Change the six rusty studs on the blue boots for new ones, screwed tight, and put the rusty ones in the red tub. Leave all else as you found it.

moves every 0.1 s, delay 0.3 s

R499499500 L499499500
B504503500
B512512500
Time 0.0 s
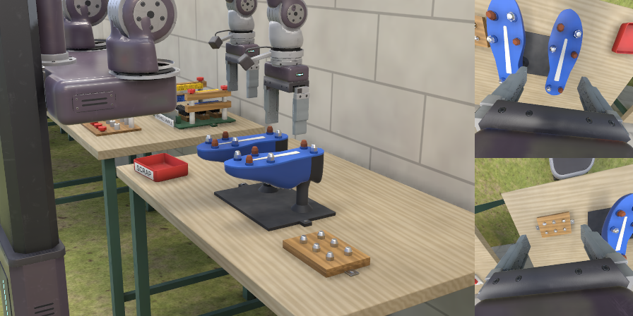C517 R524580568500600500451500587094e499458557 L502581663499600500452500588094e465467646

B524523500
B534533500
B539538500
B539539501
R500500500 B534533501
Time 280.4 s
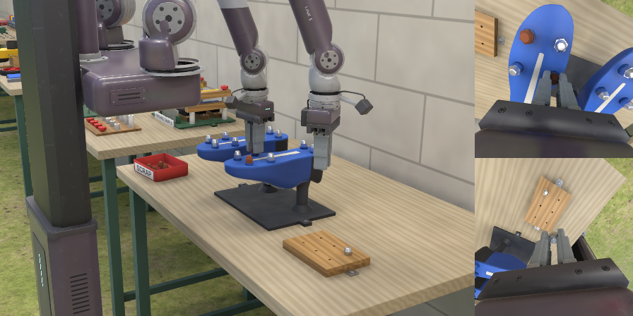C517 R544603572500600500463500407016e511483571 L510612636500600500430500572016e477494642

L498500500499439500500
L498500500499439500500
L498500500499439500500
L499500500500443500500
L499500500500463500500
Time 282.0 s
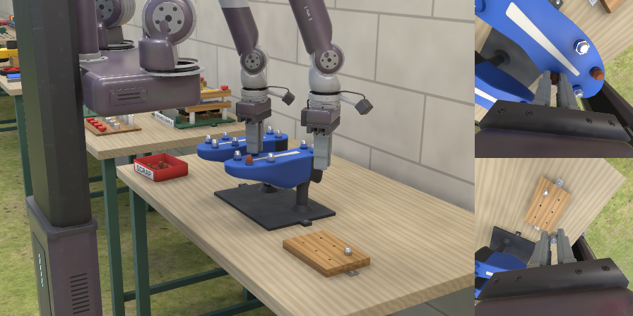C517 R544603572500600500463500407016e511483571 L510612636500600500452500412016e478493642

L498499500500504500500
L498499500500524500500
L499499500500546499500
L499499501500558499500
L499500501500561500500
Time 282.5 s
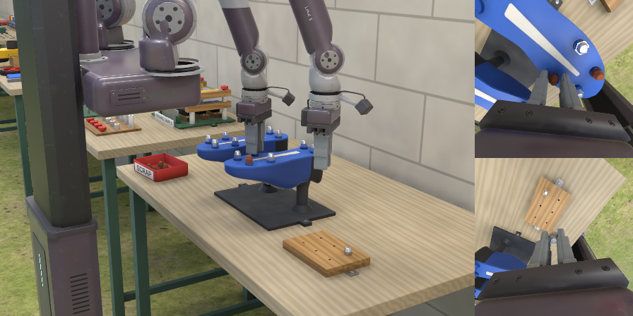C517 R544603572500600500463500407016e511483571 L510613636499600500449499414025e478493642

L499499501500561500500
L498499500500561500500
L498499500500561499500
L498500500500561499500
L499500501500560500500
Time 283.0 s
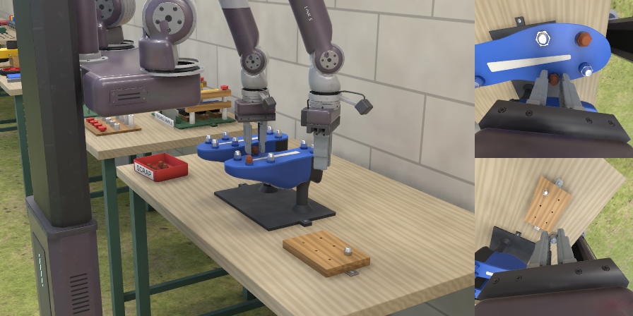C517 R544603572500600500463500407016e511483571 L510613636499600500400499493025e478493642

L499499501500560500500
L499499500500561500500
L499499500500561499500
L498499500500561499500
L498499501501561499500
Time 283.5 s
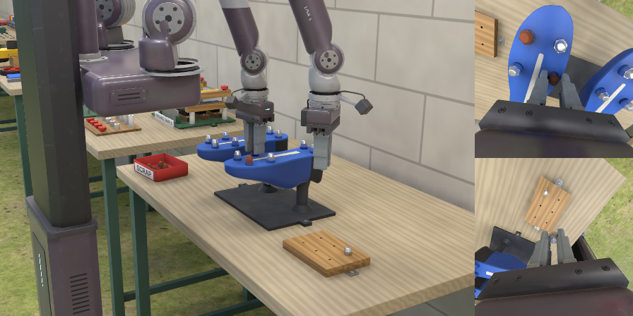C517 R544603572500600500463500407016e511483571 L510613636499600499447500585025e479493642

L498499500501561500500
L499499500500561500500
L499499500500560500500
Re501500500 L499500501500560499500e497502501
L499499501500560499500
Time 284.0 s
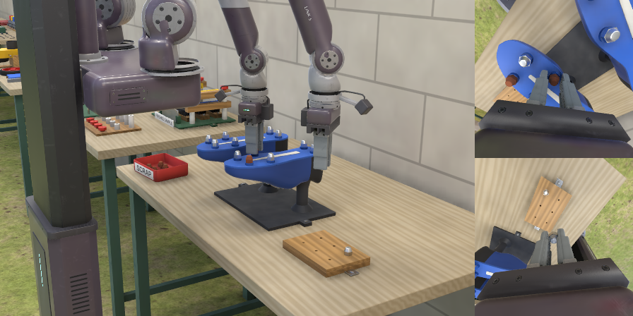C517 R544603572500600500463500407016e511483571 L510613636500600500552500586025e479493642

L499499501500561499500
L499499500500561499500
L498500500500561499500
L499499500501561499500
L499499501501557499475
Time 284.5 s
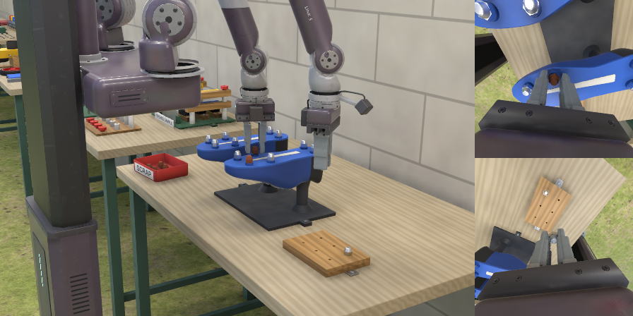C517 R544603572500600500463500407016e511483571 L510613636499600499600500495025e478493642

L499499500500536500500
L499499500500514500500
hold
L499499500500496500500
L499499500499475500500
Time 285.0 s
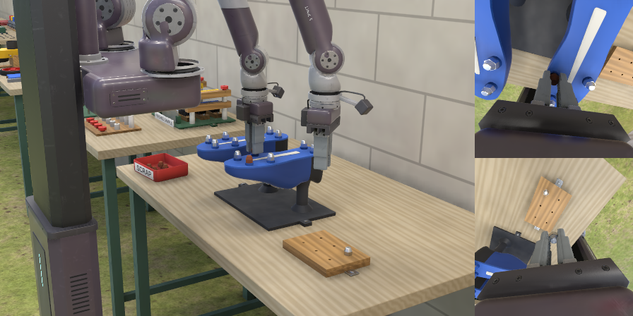C517 R544603572500600500463500407016e512483571 L510613636499600500551500414016e478493642

L499499500500453500500
L499499500500442500500
L499499500500440500500
L498499500499439500500
L498499500499439500500
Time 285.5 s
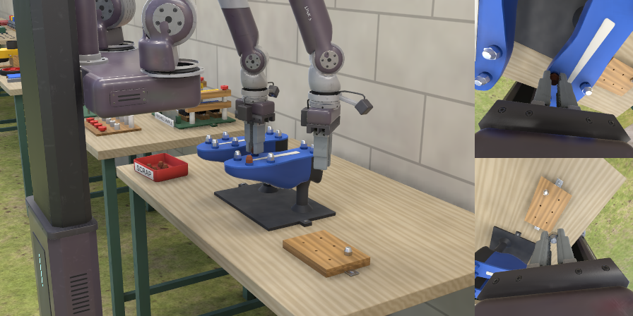C517 R544603572500600500463500407016e512483571 L510613636499600500583501444016e478493642

L498499500499439500500
L498499500500439501500
L498499500499440501500
L498499500499440500500
L498499500499439500500
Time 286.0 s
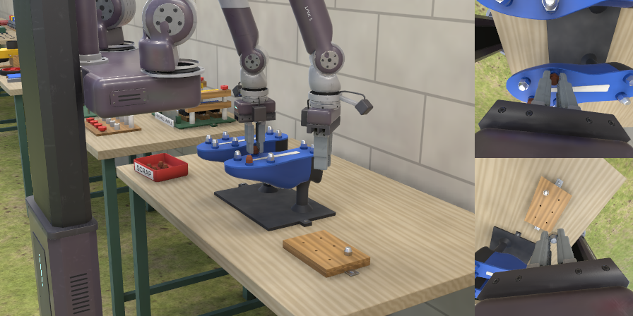C517 R544603572500600500463500407016e512483571 L510613636500600500593500537016e478493642

L498499500499439501500
L498499500499439501500
L498500500499439500500
L498500500499439500500
L498500500499439500500
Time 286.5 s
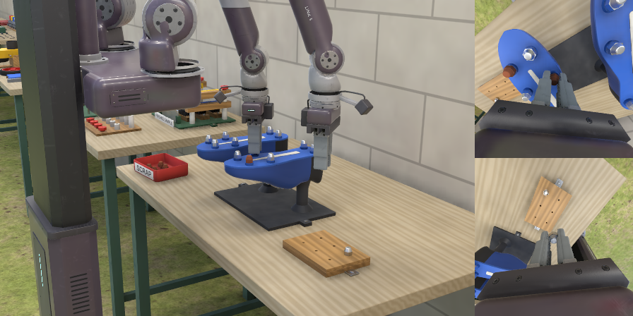C517 R544603572500600500463500407016e512483571 L510613636500600500510500600016e479493642

L498500500499440500500
L498500500499440500500
L498500500499439500500
L498500500499439500500
L498500500499439500500
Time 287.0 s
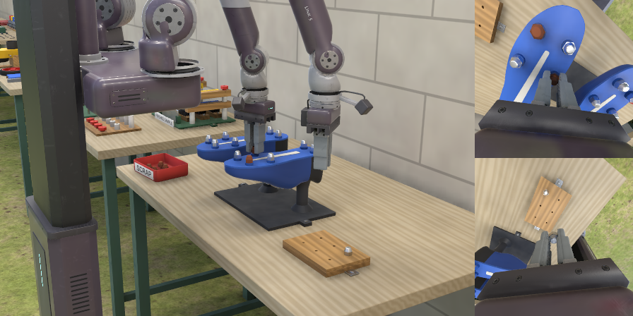C517 R544603572500600500463500407016e512483571 L510613636500600500416500555016e479493641

L498500500499439500500
L498500500499440500500
L498500500499443500500
L499500500500464500500
L499500500500485500500
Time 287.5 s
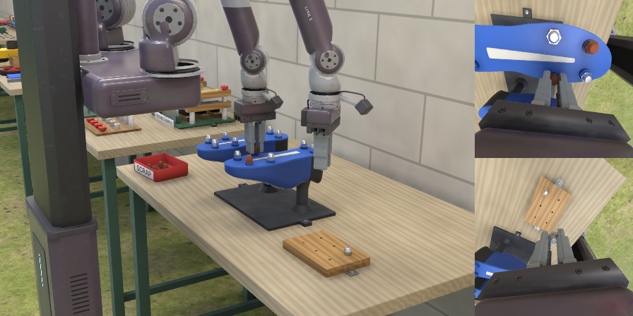C517 R544603572500600500463500407016e512483571 L510612636500600500413500451016e480492641

hold
hold
L499500500500501500510
L499500500500501500509
hold
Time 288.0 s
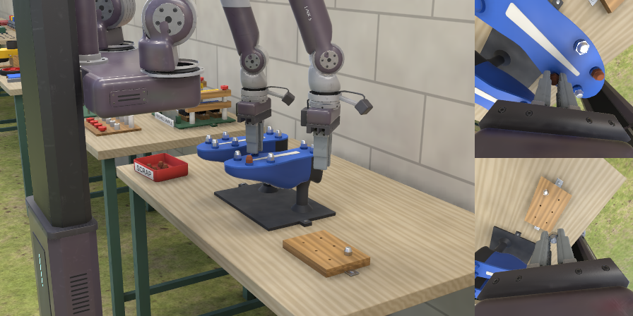C517 R544603572500600500463500407016e512483571 L510612636500600500451500413016e480492641

hold
L498499500499504500500
L498499500500524500500
L499499501500546499500
L499499501500559499500
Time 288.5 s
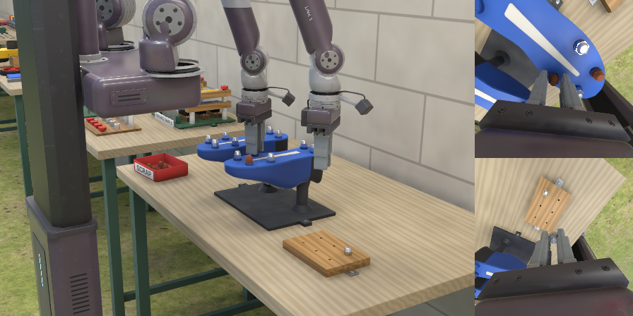C517 R544603572500600500463500407016e512483571 L510613636499600500451500413026e480492641

L499499501500560500500
L498499500500561500500
L499499500500561500500
L499499500500561499500
L499499500500561499500
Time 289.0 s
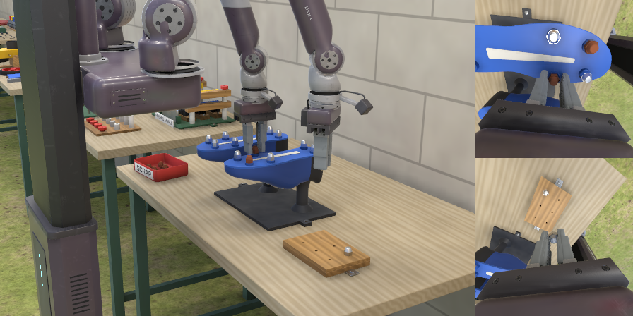C517 R544603572500600500463500407016e512483571 L510613636500600500404499471025e480492641

L498499500500561499500
L498500501500561500500
L498500501501561500500
L499499501501560500500
L499499500500560499500
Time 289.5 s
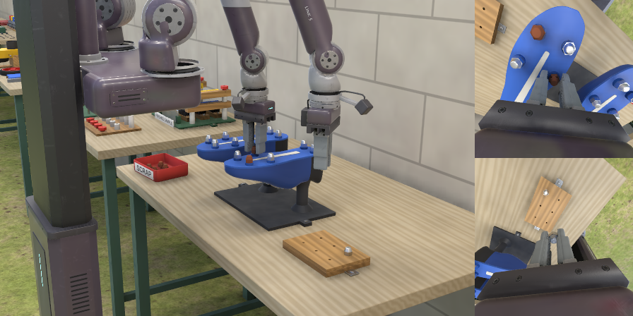C517 R544603572500600500463500407016e512483571 L510612636500600499430500572025e480492641

L499499500500560500500
L499499500500561500500
L499499500500561499500
L499499501500561499500
L498499501501561499500
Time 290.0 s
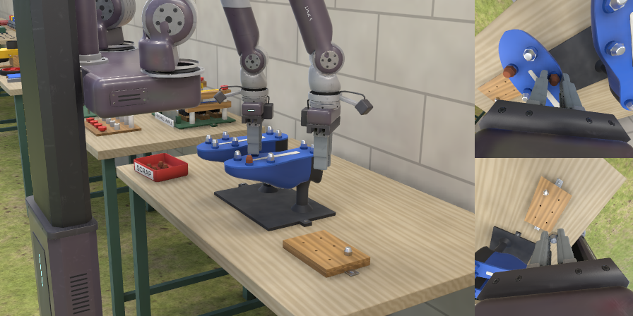C517 R544603572500600500463500407016e512483571 L510613636499600500531501595025e480492641

L498500500501561500500
L498500500500560500500
L499499500500560500500
L499499501500561499500
L499499501500561499500
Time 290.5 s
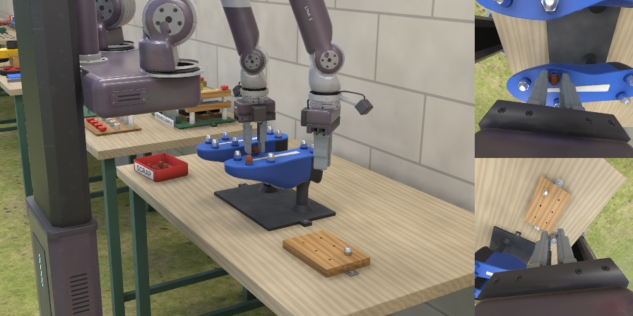C517 R544603572500600500463500407016e512483571 L510613636500600500599500516025e480492641

L499499501500557499475
L499499500500536500500
L498499500500515500500
hold
L498499500500496500500
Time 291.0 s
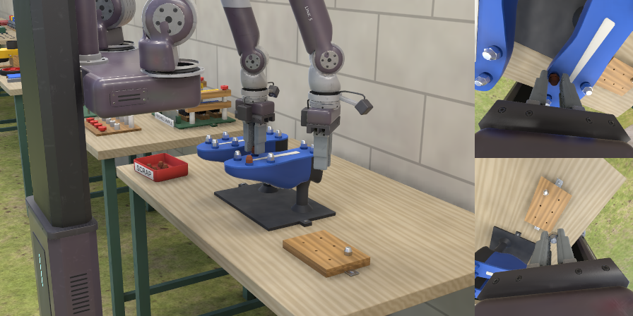C517 R544603572500600500463500407016e512483571 L510613636500600500561500421020e480492641

L498499500500475500500
L498499500500453500500
L498499500500441500500
L498499500500439500500
L498499500499439500500
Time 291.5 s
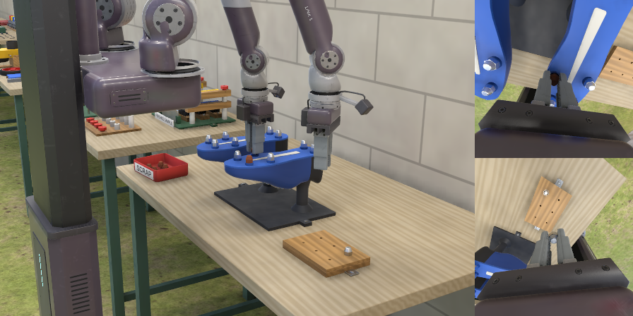C517 R544603572500600500463500407016e512483571 L510613636500600500569500427016e480492641

L498499500499439500500
L498499500499439501500
L498499500499440501500
L498499500499439500500
L498500500500439500500
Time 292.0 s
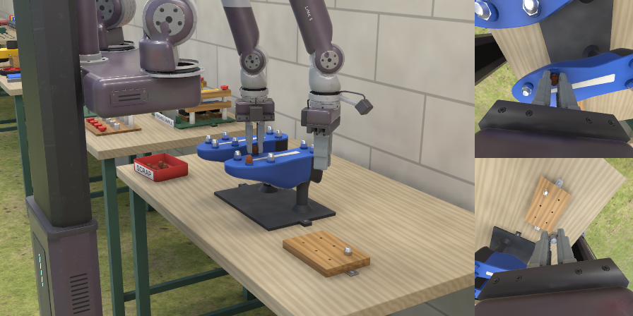C517 R544603572500600500463500407016e512483571 L510613636500600500599500517016e480492641

L498500500499439501500
L498500500499440500500
L498500500499439500500
L498500500499439500500
L498500500499439500500
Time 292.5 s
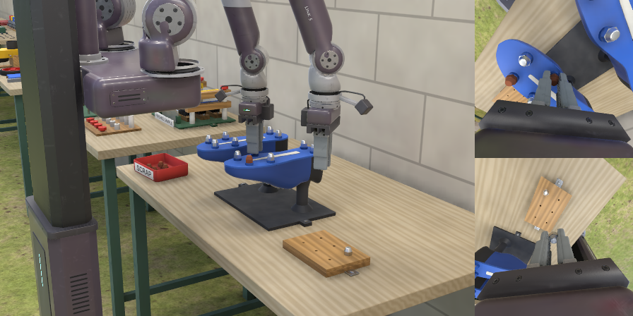C517 R544603572500600500463500407016e512483571 L510613636500600500531500595016e481492641

L498500500499439500500
L498500500499439500500
L498500500499439500500
L498500500499440500500
L498500500499439500500
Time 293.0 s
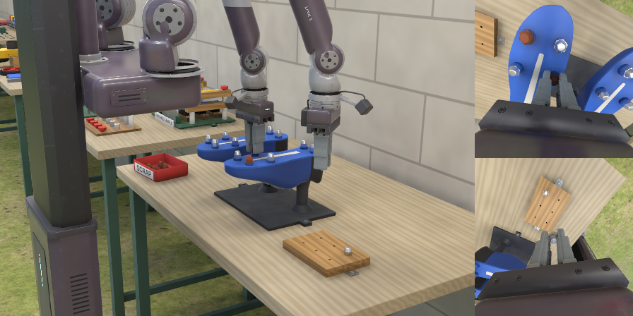C517 R544603572500600500463500407016e512483571 L510613636500600500430500572016e481492641

L498500500499439500500
L498500500499439500500
L498500500499439500500
L498500500499443500500
L498500500500463500500
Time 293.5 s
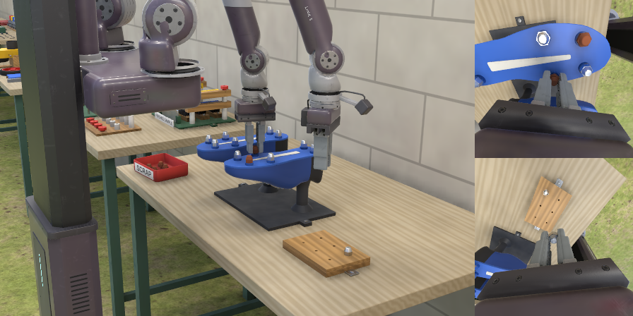C517 R544603572500600500463500407016e512483571 L510612636499600500404500471016e481492641

hold
hold
L498500500499500500500
hold
hold
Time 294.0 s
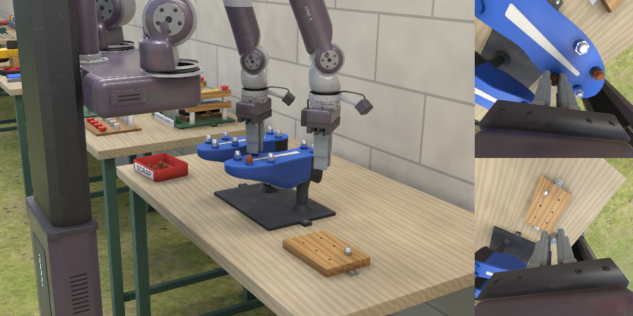C517 R544603572500600500463500407016e512483571 L510612636500600500451500413016e482491641

L498500500500501500510
L498500500500500500509
L499499500500504500500
L499499500500524500500
L499499501500547499500
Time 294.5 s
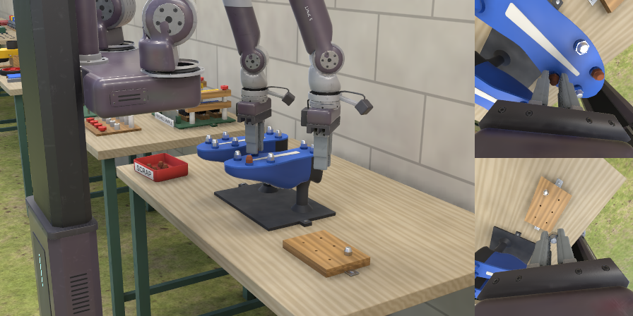C517 R544603572500600500463500407016e512483571 L510613636499600500451500413026e482491641

L499499501500559499500
L499499501500560500500
L499499500500560500500
L499499500500561500500
L499500500500561500500
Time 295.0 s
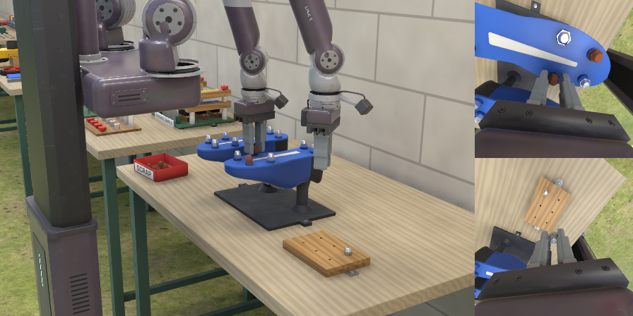C517 R544603572500600500463500407016e512483571 L510613636500600500413500452025e482491641

L499500500500561500500
L498499500500561499500
L498499501500561499500
L499499501500561500500
L499499501500561500500
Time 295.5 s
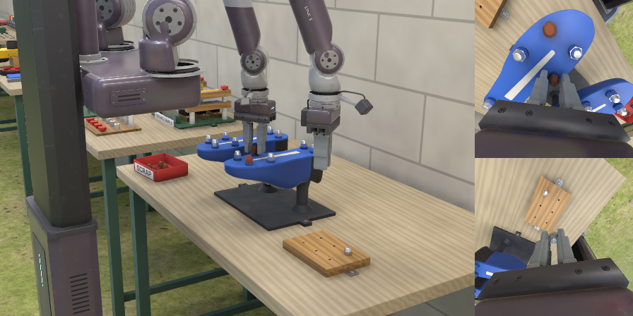C517 R544603572500600500463500407016e512483571 L510613636499600500416499555025e482492641

L499499500500560500500
L498500500500561499500
L499499500500561499500
L498499501501560499500
L499499500501560499500
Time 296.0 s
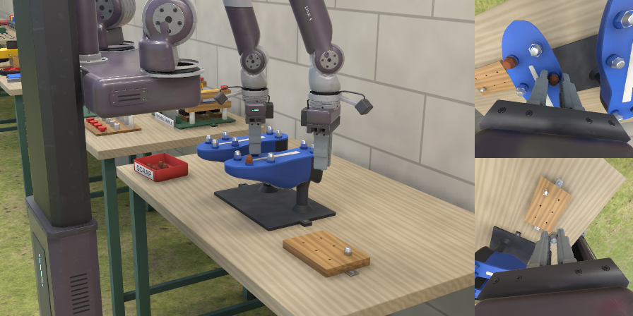C517 R544603572500600500463500407016e512483571 L510613636499600499521501598025e482492641

L499499500500561500500
L499499500500561500500
L499499501500561499500
L498500501500561499500
L498499501501561499500
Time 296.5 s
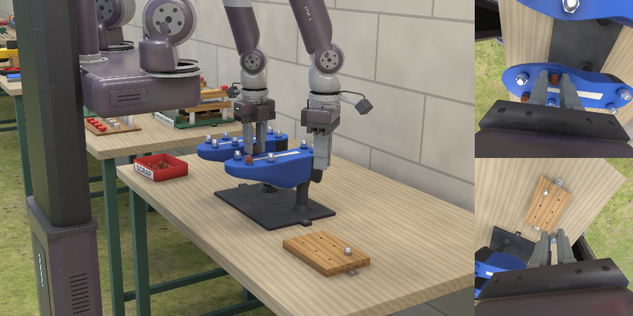C517 R544603572500600500463500407016e512483571 L510613636499600499593501537025e482492641

L499499500501560499500
L499499500500557500475
L499499500500537500500
hold
hold
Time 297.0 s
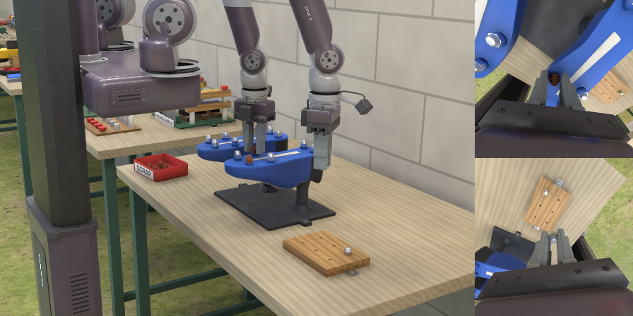C517 R544603572500600500463500407016e512483571 L510613636500600500576500435025e481492641

L499499500500496500500
L499499500500476500500
L499498500500454500500
L499498500499443500500
L499497501499441500500
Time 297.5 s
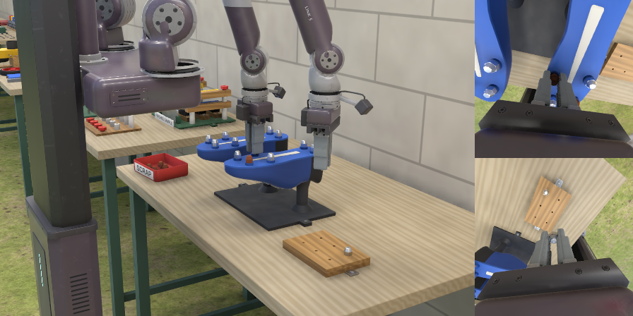C517 R544603572500600500463500407016e512483571 L510613636499600500552500415016e482492641

L499497501500440500500
L498497501500440500500
L498497501500440500500
L498497501500441501500
L498497500500440501500
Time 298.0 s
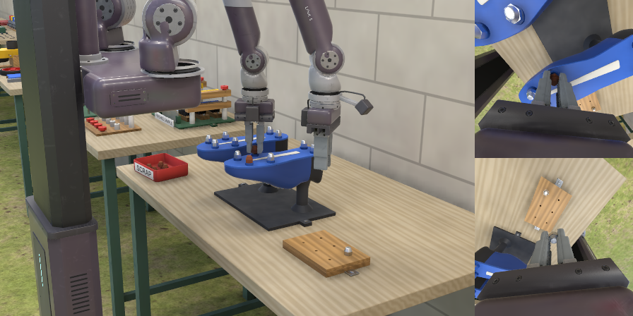C517 R544603572500600500463500407016e512483571 L510613636499600500600500493016e482491641

L498497500500440500500
L498497500499440500500
L498497500499441500500
L498497500499440501500
L498497500499440501500
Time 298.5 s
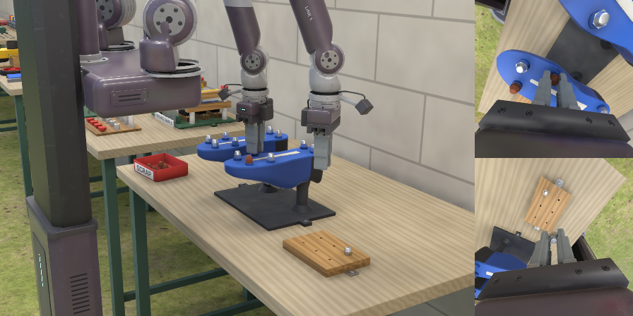C517 R544603572500600500463500407016e511483571 L510613636500600500554500584016e482491641

L498498500500440500500
L498498500500441500500
L498498500499440500500
Re502500500 L498498500499440500500e496501502
L498498500499440500500
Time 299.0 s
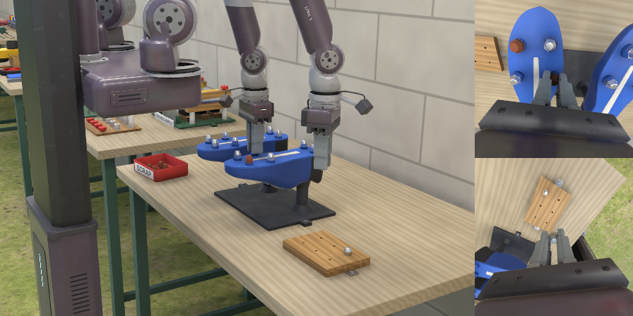C517 R544603572500600500463500407016e511483571 L510612636500600500452500588016e482491641

L498497500499444500500
L498496500499463500500
L498494500
hold
hold
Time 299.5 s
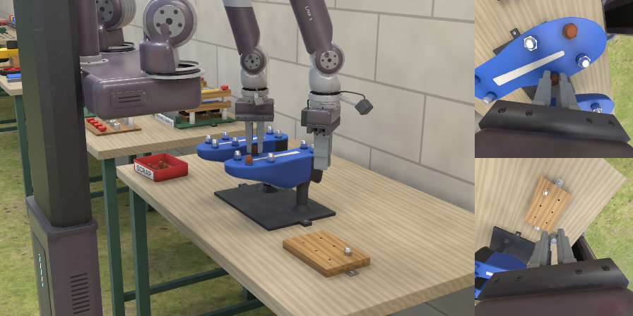C517 R544603572500600500463500407016e512483571 L510612636500600500400500501016e481491641

hold
L499499500500500500500
R498499502500498499500 L499497500
R494499509500492499500 L498489500
R489499518500485500500 L496481503
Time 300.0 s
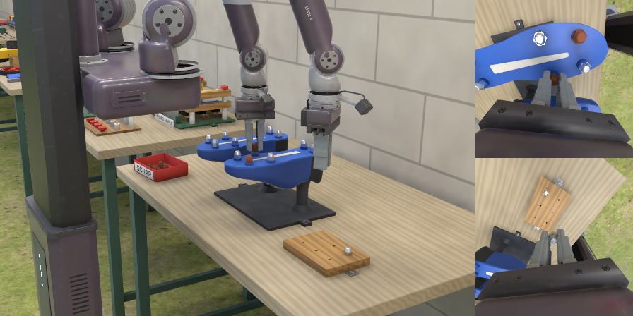C517 R544603572500600500463500407016e512483571 L510611636500600500401500489016e481490641

R481498532500481500500 L486477517500497500500
R474498544501480500500 L475479534500494500500
R469499553501480500500 L465486547500493500500
R467499557501480500500 L460493553501493501500
R468499558501480501500 L459499555501492501500
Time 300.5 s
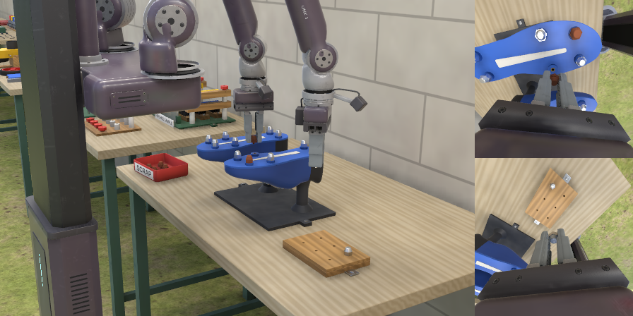C517 R541603579500600499481499402016e510482576 L508605638500600499401500487016e478485643

R468499558501480501500 L459501554501492501500
R468500558501480501500 L459503554501492501500
R468500556501481501500 L459504554501493500500
R470499552502480501500 L458506555501493500500
R473499546502481501500 L457509554502492501500
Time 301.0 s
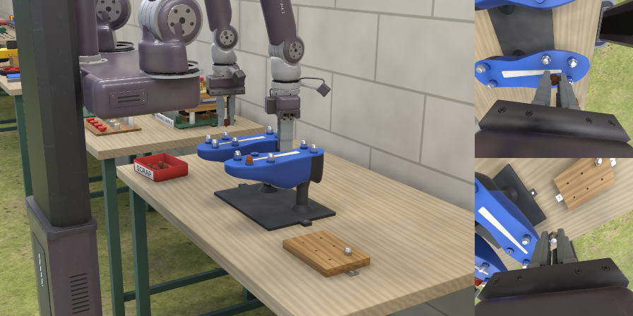C517 R525603608501600499517499401016e502481593 L490601664500600499403500474016e469477661

R480499534501484500500 L458512554502492501500
R487499522501487500500 L459516552501493501500
R493499510501492501500 L461519552501493501500
R498499503 L463524550501492500500
L465532545501492500500
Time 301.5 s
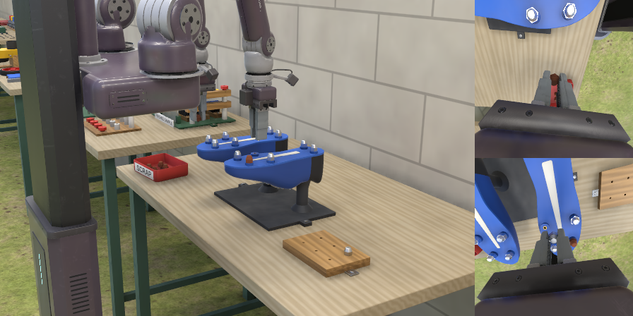C517 R511603633501600499550499414016e493483608 L467606695500600499408500460016e457481689

L469539541501493500500
L477544532501493500500
L485544522501493500500
L492535511501494500500
L497524504501495500500
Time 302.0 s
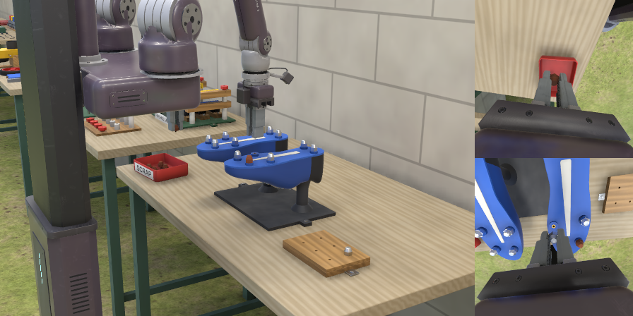C517 R510603635500600500554500416016e493483608 L451621716499600499414499450016e447494708

L499512500
L500503499
hold
hold
hold
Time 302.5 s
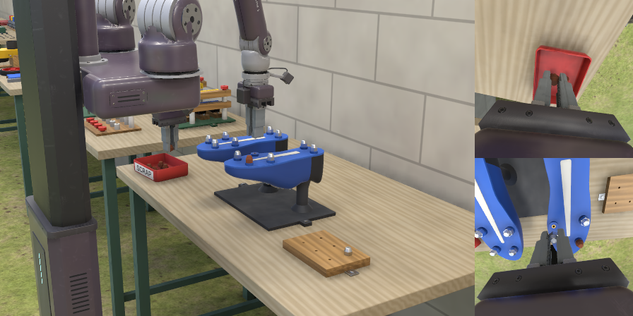C517 R510603635500600500554500416016e493483608 L447637722499600499419499442016e443510712

hold
R500500497 L500499498
L500499497
hold
L500499498
hold
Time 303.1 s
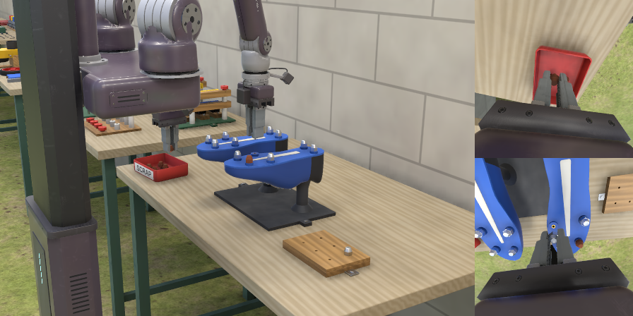C517 R510603635500600500554500416016e493483608 L447637722499600499419499442016e443511712

hold
R499505499e504503506 L500506500
R499512500 L501514500
R499516500 L501522500
R499516500 L500524499
R499513499 L500524499
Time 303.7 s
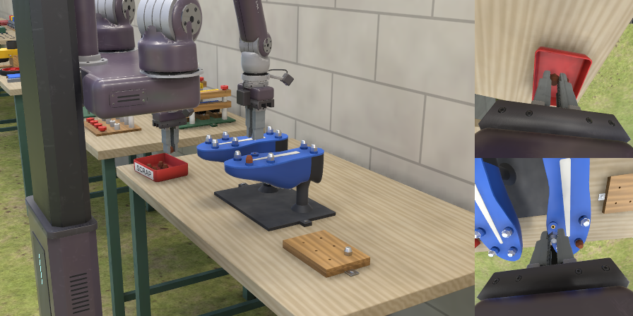C517 R510604635500600500554500416016e493483609 L447639722499600499419499442016e444511712

R500510499 L500521499501499499500
R500507498 L499516499
R500505498 L499511499
R500503499 L500507499
R500502499 L500504499500500500510
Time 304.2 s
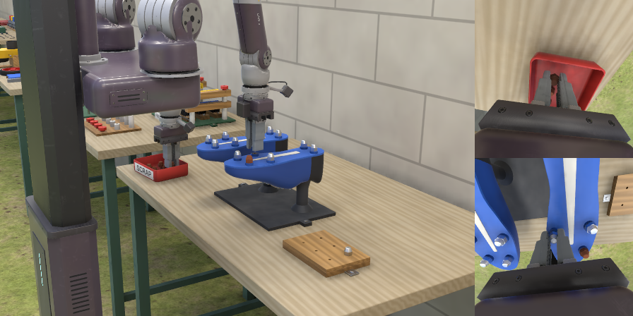C517 R510612636500600500554500416016e495489613 L447651722500600499419499441016e444524713

hold
R500502499
hold
hold
hold
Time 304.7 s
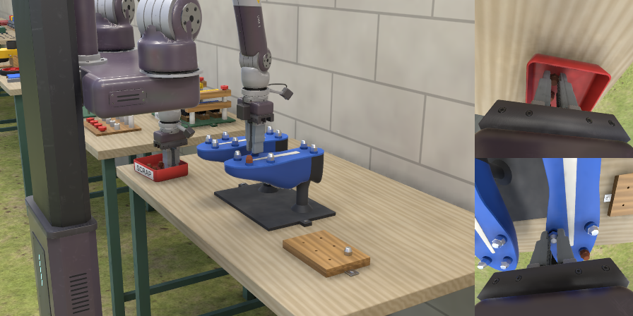C517 R510613635500600500554500416016e496490613 L447655722500600500419500441016e444528714

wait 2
R500502499500525500500 L500494499
R500502499500550500500 L500488499
R500502499500562500500 L500480499
R500502499500563500500 L500474499
R500502499500563500500 L500469499
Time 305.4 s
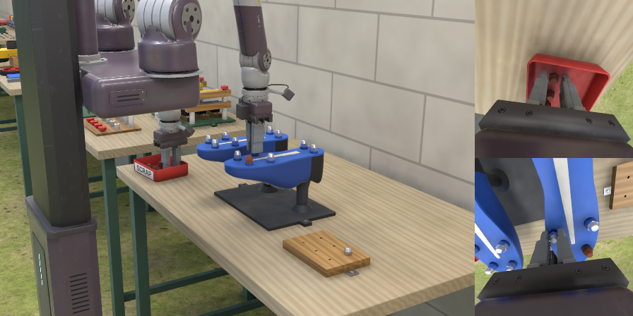C517 R510613635500600500534500406016e496490614 L447653722500600500419500441026e444527714

R500502498500563500500e498503498 L501467498500500500504
R499502498500563500500 L501466498
R499502498500563500500 L501465497
R499502498500563500500 L502465496
R499502498500564501500 L502465495
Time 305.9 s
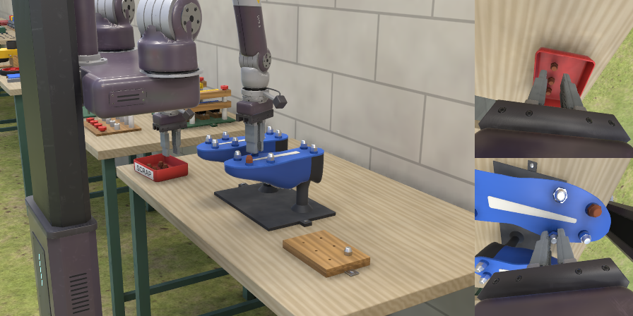C517 R510613635500600500431500428016e496490614 L447639722500600500419500441030e444514713

R499502498500563501500 L503466494e499469487
R499502498500563500500 L504466492
R499502498500563500500e499502500 L505467490
R499502499500563501500 L507468489
R499502499500563501500 L509470485
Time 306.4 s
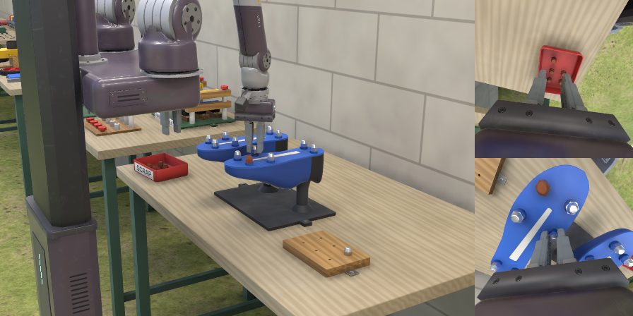C517 R510613636500600500405500531016e496490614 L449621720500600500419500441030e444496709

R499502499500563501500 L511473481
R499501499500563500500e499502499 L513477478
R499501499500564500500 L516482475
R499501499500563500500 L517488472
R499501499500564500500 L518493471
